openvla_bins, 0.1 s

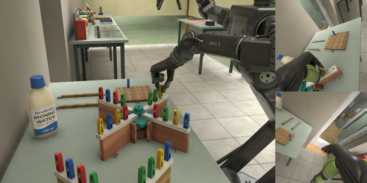R 177 -467 1367, 0 93 37, -100 0 1, 96, tips 15 -12 123, 21 106 124, 4 106 125, -13 107 122, -28 104 102. L 90 -11 927, -5 91 40, 83 26 -49, 0, tips 15 -38 124, 16 -58 125, 7 -45 63, -10 -43 56, -22 -41 51. Base. Camera 464, 0 -93 -38

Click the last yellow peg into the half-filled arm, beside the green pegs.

128 128 128 128 128 128 255 128 128 128 128 128 128 128 128 128 128 128 128 128 128 128 128 131 129 128 128 128 0 128 128 128 128 128 128 128 128 128 128 128 128 128 128 128 128 128 128
